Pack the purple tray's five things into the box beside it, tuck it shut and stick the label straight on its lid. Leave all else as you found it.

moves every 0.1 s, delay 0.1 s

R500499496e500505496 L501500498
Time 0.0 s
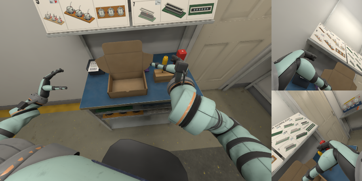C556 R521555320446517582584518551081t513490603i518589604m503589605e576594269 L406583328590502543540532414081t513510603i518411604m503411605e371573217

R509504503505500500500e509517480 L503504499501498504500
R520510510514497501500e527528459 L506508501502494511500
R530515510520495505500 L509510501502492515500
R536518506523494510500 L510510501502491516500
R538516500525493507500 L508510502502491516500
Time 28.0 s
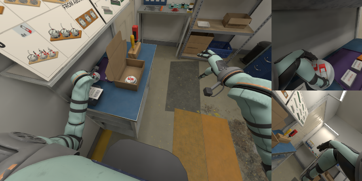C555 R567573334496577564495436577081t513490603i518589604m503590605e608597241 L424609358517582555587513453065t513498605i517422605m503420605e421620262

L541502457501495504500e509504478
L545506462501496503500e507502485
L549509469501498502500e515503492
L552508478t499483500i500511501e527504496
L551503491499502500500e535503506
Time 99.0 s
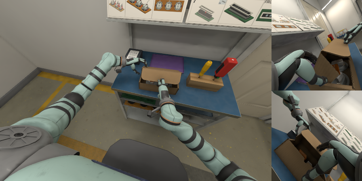C556 R527611328503576564503436576081t513490603i518589604m503590605e578617233 L504608365560579487425550457053t513493604i518428605m504428606e420596299

R502513507e506494512 L500501496
R502513507 L500502495
R502513507 L499503494
R502512507 L498504494
R502511506 L498505493
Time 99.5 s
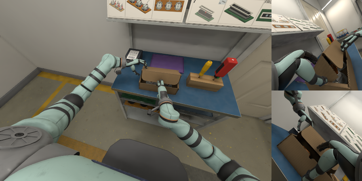C556 R528618332503576564503435576081t513489603i518589604m504590605e580616234 L504609363560579487425550457052t513493604i518429605m504428606e419597298

R502509504 L499505493
R501508502 L499505493
R500508499 L499506492
R499509496 L499507491
R499507495m499503500 L498508491500500500500
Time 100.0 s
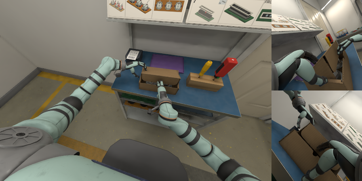C556 R528623334503577564503436576081t513489603i518589604m504587605e580616234 L503611361560579488425550457053t513493604i518428605m504427606e417599295

R499504494m499504500 L499507492m500502499
R499502496 L500505494
R500501498m500505499 Lm500504499
L500502498
Rm500506499 Lm500505500
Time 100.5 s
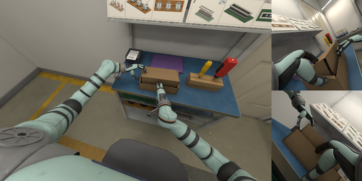C556 R528625333503577564503436577081t513489603i518589604m503587606e579616233 L502614358560579488425550457054t513493604i518428605m503425605e417600293

Rm500506499
Rm500507499 Lm500506500
Rm500507498
Lm500507500
Li500504499
Rm499507499 Lm500507500
Lm500508500
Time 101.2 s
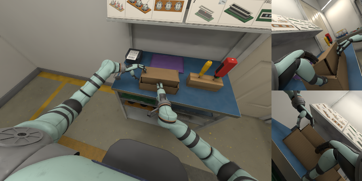C556 R528625333503577564503436577081t513489603i518589604m504589605e579616233 L502614359560579488425551457053t513493604i518429605m504426605e417600293

Li500502500
hold
Rm500506498 Lm500508499
Li500501501
Lm500509499
hold
Li500501500
Li501500500
Lm500509498
Rm500505499 Li500499500
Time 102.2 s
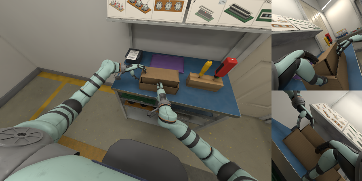C556 R528625333503577564503436577081t513489603i518589604m503590605e579616233 L502614359560579488425551457052t513493604i518429606m503427606e417600293

Lm500509498
Rm500505500
hold
Lm500508499
Rm500504499
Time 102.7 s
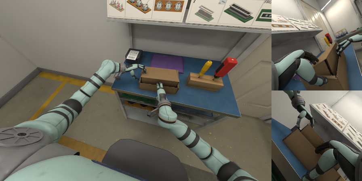C556 R528625333503577564503436577081t513489603i518589604m503591605e579616233 L502614359560579488425551457052t513493604i518429606m503429605e417600293

Lm500508500
hold
Rm500504499 Lm500507500
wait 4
Lm500506500
hold
R499500498t500507501i500494501m500499499 L500502496
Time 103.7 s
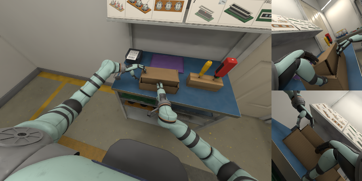C556 R528625333503577564503436577081t513489603i518589604m503590605e579616233 L502614359560579488425551457052t513493604i518429606m503429605e417600293

R498496493t500513501i500488501m500492500 L499505491500499500500
R498490488t500516501i500486501m500488500 L498508485500498500500m501506499
R499481489t500512500i500488500m500488500e504496508 L497511482m501505499
R501473495499500500500t500506500i500496500m500489500 L497513483
R507471503495500505500t500503500i500497500m500495500 L498514487499500501500m500503499
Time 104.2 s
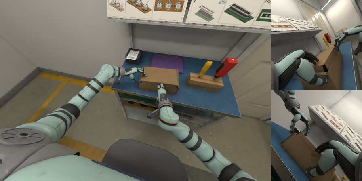C556 R527618329503577564503436577056t513506604i518572606m503576605e580616232 L501617353561579489426551456051t513493604i518429606m504431605e414603289

R513472510489499509500t500503500m500500501 L498513490m500502499
R518477517486499512500t500508500i500495500m500500499e509484531 L499512492m500501500
R521483523485499513500t500502500i500499500m500499500 L500510494
R523486528484499513500t500498500m500497500 L500507496m500501501
R525488532484499514500 L501505497
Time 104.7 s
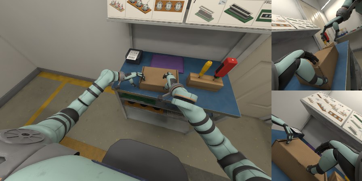C556 R536606338486588545512457589047t513511604i518569606m504572605e583611243 L500622350561579489427551455053t513493604i518429606m504428604e413606284

R526491536484498514500 L502499498
R526493537484498514500 L502492498
R525496535484499514500 L501481498
R523499532484500514500 L500472498m500499500
R518500524484499514500 L499471498m500498500
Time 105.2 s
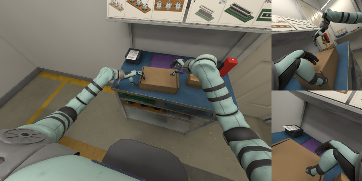C556 R547603356463591518517488598050t513508604i518570606m504570605e587596260 L500618349560579489426550455051t513493604i518429606m504431605e411604285

R513501515485499513500 L499475498
R506501506492500508500 L500485498
Lm500499500
hold
hold
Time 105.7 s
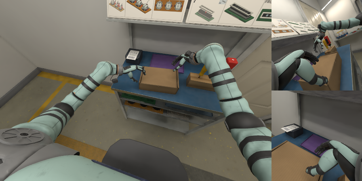C556 R553603364447585499515511598050t513508604i518570606m504570605e586587269 L500608349560579489426550455052t513493604i518429606m504429605e408600288

L500500499507506505500t500494500i500505500m500505500
L500499500514512511500i500510500m500508500
L500499503517514513500i500505500m500505500
L499500504517515513500t500496500i500505500m500505500
L498499505516515513500t500496500m500504500
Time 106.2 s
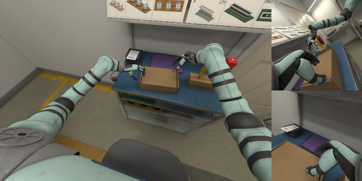C556 R553603364447585499516510598050t513508604i518570606m504570605e586587269 L500608350546589497413544479040t513488604i518436606m504435605e410596293

L498499507516514513500
L497499509517514513500i500503500m500501500
L496500510517514513500t500493499i500506499m500502499
L496501510517514514500t500499500i500501500m500501500
L496501510516515514500i500498500m499500500
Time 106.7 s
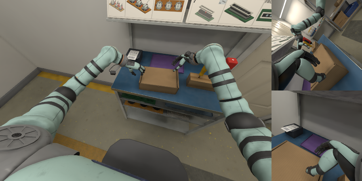C556 R553603364447585499516510598050t513508604i518570606m504570605e586587269 L497608357524596517404521516029t513482604i518442605m504439605e413588302

L495501511516515513500
L495501511517514513500m500499500
L495501511517514513500
L495501511517514513500
L495502510517514513500
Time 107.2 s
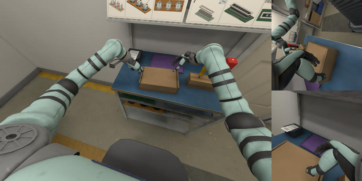C556 R553603364447585499516510598050t513508604i518570606m504570605e586587269 L494609365508590542412487545033t513483604i518438605m504438605e417581308

L495502511516514513500
L494502512516514513500
L494502512517514513500
L493501512517514513500
L493501513517514513500
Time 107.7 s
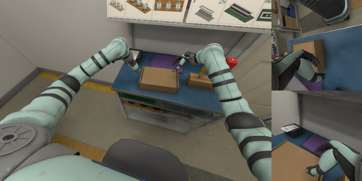C556 R553603364447585499516510598050t513508604i518570606m504570605e586587269 L491610373503574567434451557033t513483604i518438605m504438605e420578310

L493501514517514513500
L492501515517514513500
L492500516517515513500
L492500517516515513500
L491501517516514513500
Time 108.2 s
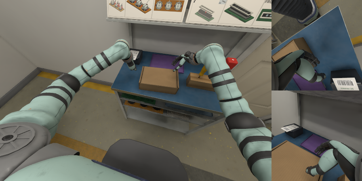C556 R553603364447585499516510598050t513508604i518570606m504570605e586587269 L487610383509550586467420550033t513483604i518438605m504438605e420577311

L491501517517514512500
L492502517517514512500
L492504517517514512500
L492509519514512511500
L493515519511509508500
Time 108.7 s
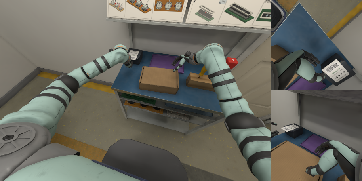C556 R553603364447585499516510598050t513508604i518570606m504570605e586587269 L483610394523528593496405530033t513483604i518438605m504438605e419578310

L496520515506505504500
L498521508
L499513502
hold
hold
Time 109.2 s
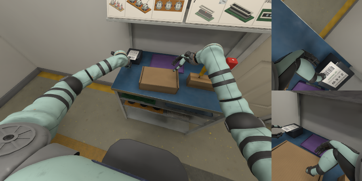C556 R553603364447585499516510598050t513508604i518570606m504570605e586587268 L482619402530521593507402520033t513483604i518438605m504438605e422580310

hold
L502500503t500497500i500503500m500502500
R500500498 L504500510500499500500t500495500i500505500m500505500
L504500511i500505500
L503500508t499496500i500506500m500505500
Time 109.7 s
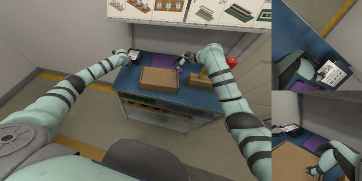C556 R553603364447585499516510598050t513508604i518570606m504570605e586587269 L483619406529521593506402520026t513480604i518442605m504441605e425580311

R500499497 L502499504t499496500i500506500m500505500
L500499500t500496500i500506500m500505500
Lt500496500i500506500m500505500
Lt500496500i500506500m500505500
Lt500496500i500506500m500505500
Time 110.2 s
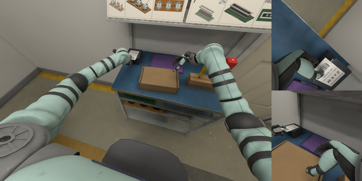C556 R553603364447585499516510598050t513508604i518570606m504570605e586587269 L483620409529521593506402520014t513475604i518450606m504448605e428578312

Lt500496500i500506500m500505500
Lt500496500i500505499m500505500
Lt500496500m500505500
Lt500496500m500505500
Lt500495500
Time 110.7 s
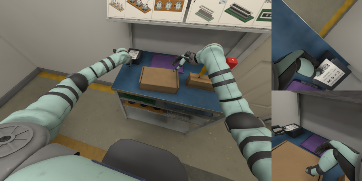C556 R553603364447585499516510598050t513508604i518570606m504570605e586587269 L483620409529521593506402520000t513469605i518457605m504456605e428578312

Lt500495498i499504499m500501499
L500499496t501486494i499510496m500504497
L500496496t503477489i498516492m500507495
L499491495t503476488i498517491m501508495
L499482494i497517491
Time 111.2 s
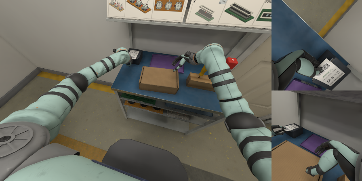C556 R553603364447585499516511598050t513508604i518570606m504570605e586587268 L483618408529521593506402520000t513466604i518459605m503458604e428578312

L498475494
L499472495m499508496
L499475496
L500485497
L500494498
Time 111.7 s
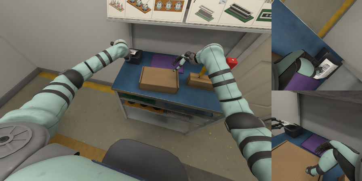C556 R553603364447585499516510598050t513508604i518570606m504570605e586587269 L483606407529521593506402520000t513466604i518459605m503458605e425574314

hold
hold
hold
hold
hold
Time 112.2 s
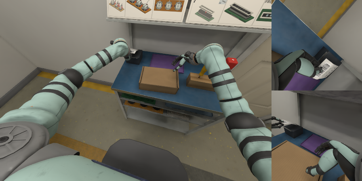C556 R553603364447585499516510598050t513508604i518570606m504570605e586587269 L483605408529521593506402520000t513466604i518459605m503458605e425573314

hold
hold
L506493490
L513487482
L521488473498499500500
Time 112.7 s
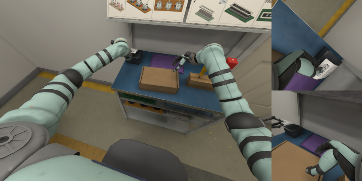C556 R553603364447585499516510598050t513508604i518570606m504570605e586587268 L485603405529521593506402520000t513466604i518459605m503458605e425573314

L528492466496498500500
L532494464495497500500
L533496462495497500500
L533497461495498500500
L533497461495498500500e533505502
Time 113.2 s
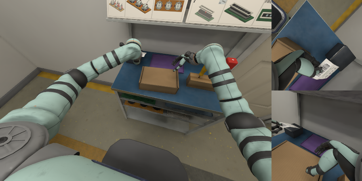C556 R553603364447585499516510598050t513508604i518570606m504570605e586587269 L501600387525528593505404527000t513466604i518459605m503458605e429574315

L533496462495497501500e536505501
L533497461495498501500
L533497461495498500500
L532497462495497500500
L531499462495498500500
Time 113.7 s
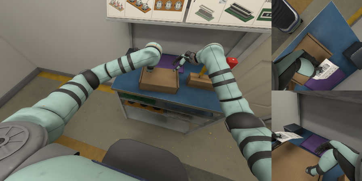C556 R553603364447585499516510598050t513508604i518570606m504570605e586587269 L517598369521535591505406535000t513466604i518459605m503458605e443576315

L528503464495498500500
L521509473
L513514482
L505514490
L500513495
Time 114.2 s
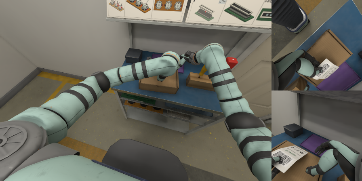C556 R553603364447585499516510598050t513508604i518570606m504570605e586587269 L531603354518540590504409540000t513466604i518459605m503458605e455577313

L498511497
L498509495
L497509494
L497509494
L498509494
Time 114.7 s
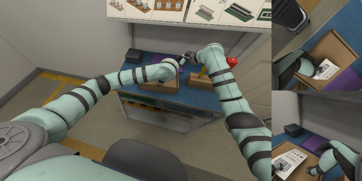C556 R553603364447585499516510598050t513508604i518570606m504570605e586587269 L530609352518540590503409540000t513466604i518459605m503458605e455580311

L498508494
L498505495
hold
L499500498i497518491
hold
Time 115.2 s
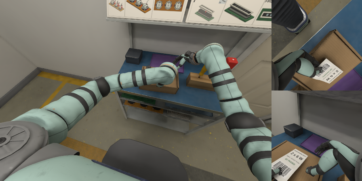C556 R553603364447585499516510598050t513508604i518570606m504570605e586587269 L530612351518540590503409540000t513466604i518459605m503458605e454582310

Ri500501500
Rt513505501i500508499m500504500
Rt536525495i501524494m500514501
Rt545546481i503540484m500534497
Rt531560466i504539479m500546487
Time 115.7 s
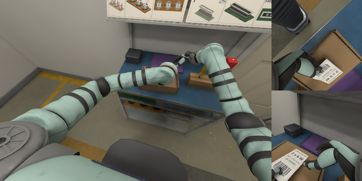C556 R553603364447585499516510598050t538520604i519586603m503580606e586587269 L530612351518540590503409540000t513466604i518459605m503458605e454582310

Rt502557462i503525482m500538484
Rt488538473m500520487
Rt492516488m500508493
Rt497503498i498495506m500499500
Rt497488508i493469522m499464515
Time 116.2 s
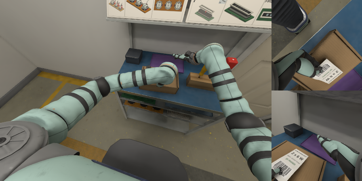C556 R553603364447585499516510598025t553584564i522619583m503624590e586587269 L530612351518540590503409540000t513466604i518459605m503458605e454582310

Rt488477512i492443525m500425502
Rt478467507i495431514m502422471
Rt472466496i498453503m503451461
Rt478474493m502484470
Rt489485495i501492498
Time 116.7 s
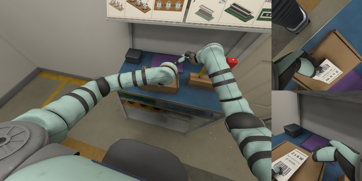C556 R553603364447585499516510598000t527548572i514547606m505538570e586587269 L530612351518540590503409540000t513466604i518459605m503458605e454582310

Rt496495497i501495499m500499495
R497500498t497497499m500500498
R489502503 L501499497500498501500
R479505508499499500500t499498500i500498499 L502499497500497501500
R470508512t499499500 L501500497
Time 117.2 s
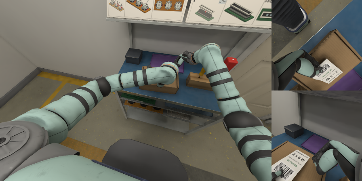C556 R551603365447585499515511598000t518538568i515541605m505536563e585586270 L531612351517540590504409540000t513466604i518459605m503458605e455582310

R466511514500499500500i500501500 Li497518490m501507496
R473514511i500501501
R483517505i500501500
R492519498i500501500 L499500497500499500500
R497517494501500500500i500502501
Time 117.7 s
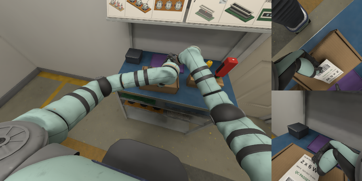C556 R537612372447585497514512598000t517537568i515538604m505537563e574584275 L531612351516540590503409540000t512466604i518460605m504458605e457582310

R499513494i500499500
R499509494i499500500
R499507494
R499505495i500501500
hold
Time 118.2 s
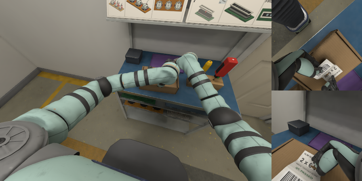C556 R536618371447585498514511598000t517536568i515538604m505537563e573588274 L531612351515540590503409540000t512466604i518460605m504458605e457582310

hold
Ri500501501 Lt503482492i498514493m500505497
Lt501494498i499505498m500502499
Ri499503501 Lt500501500i500499500m500499500
Ri499505502 Lt500501500i500499500m500499500
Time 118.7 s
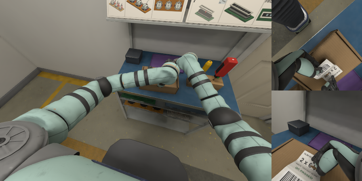C556 R536618371447585498514511598000t517536568i515537603m505537563e573588274 L531612351515540590503409540000t512467604i518459605m504457605e457582310

Ri498506502 Lt500501500i500498500m500498500
Lt500502500i500497500m500498500
Ri498507502 Lt500506500i501492500m500493500
Lt500511500i500484499m500489500
Ri498507502 Lt500508500i500483499
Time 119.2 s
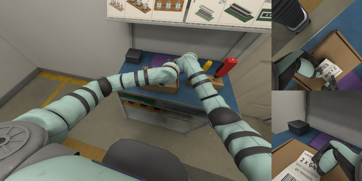C556 R536618371447585498514511598000t517536568i515538604m505537563e573588274 L531612351515540590503409540003t512470604i518455605m504453605e457582310

Li499485499m500494500
Li500496500m499497500
Ri498508502 Li500503501m499498500
hold
Lm500499500
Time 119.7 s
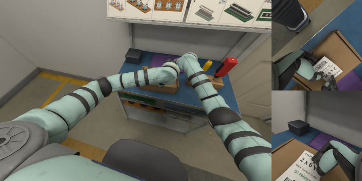C556 R536618371447585498514511598000t517536568i515538604m505537563e573588274 L531612351515540590503409540024t512478604i518441605m503443605e457582310

hold
L499500496i500501500
Ri498509503 L499500494
L498500491
L497499487
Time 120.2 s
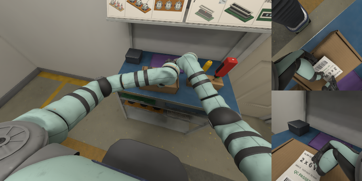C556 R536618371447585498514511598000t517536568i515537604m505537563e573588274 L531612350515540590503408540024t512478604i518443605m503442606e457582310

Ri498512503 L497498484i500501500m500502499
L496498482
Ri497514504 L495497481m500503499
Ri497516505 L494497483i500501500
Ri497517505 L496497488
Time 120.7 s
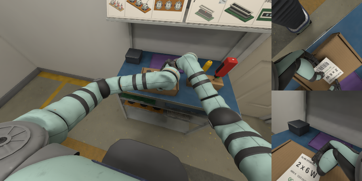C556 R536618371447585498514511598000t517537568i515538603m505537563e573588274 L529611343515540590503408540023t512478604i518443605m503443606e455584309

Ri498510503 L498499495499500500500
Ri498512503
Ri498511503
hold
Ri498512503
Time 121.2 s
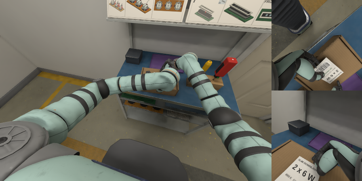C556 R536618371447585498514511598000t517537568i515539604m505537563e573588274 L529611342515541590503409541022t512478604i518444605m503444605e454584310

Ri498511503
R499499498i498510502
R500493498 Lm500499500
R499490497503496499500
R498491495509488497500i499500500
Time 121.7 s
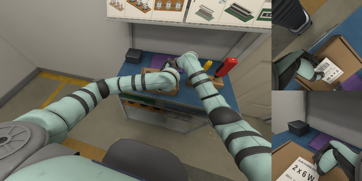C556 R536616371447585498513510599000t517537568i514545606m505537563e573587274 L529611342515541590503409541022t512478604i518444605m503444605e454584309

R498493493513483496500i501496499 L499499497
R497494493514482496500i501496499 L499500499m500500501
R498496494514482496500 L500500501
R498497495514482496500 L500500502
R498496495513482496500i500499500 L499501502
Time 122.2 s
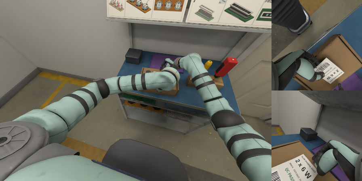C556 R536613369453588503484488598000t517537568i515541605m505537563e576589272 L529611343515541590502409541022t512478604i518444605m503443606e454584309

R498496494513482496500 L499501502
R498496494514482496500 L499500501
R498496494514482496500 L499500501
R498496493514482495500 L499501502m500500499
R498496493514482495500 L500501502
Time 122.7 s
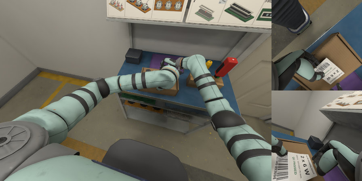C556 R535612368458590511451467581000t517537568i515540605m505537563e576590271 L529611345515541590503409541022t512478604i518444605m503443606e454583310

R498497494511486497500 L500500500
R499498496505493499500
L499500498
hold
hold
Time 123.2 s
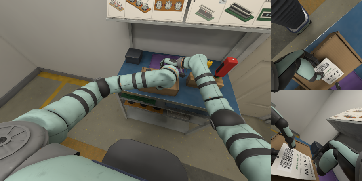C556 R534611367459590517434458563000t517537568i515540605m505537563e575589272 L529612346515541590503409541022t512478604i518444605m503443605e454583310

hold
R499506493
R498513489 Lm501499501
R498514490
R499511492
R500508494
